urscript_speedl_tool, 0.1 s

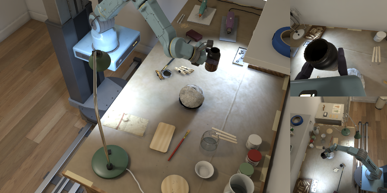R 288 845 923, 91 41 -1, -2 0 -100, 56. Base. Camera 1100, -1 76 65, 100 2 0

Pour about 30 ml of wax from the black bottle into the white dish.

speedl(in_tool([0.000, 0.000, 0.000, 0.00, 0.00, 0.00]), a=5)
rq_move(78)
set_base([0.009, -0.257, 0.00])
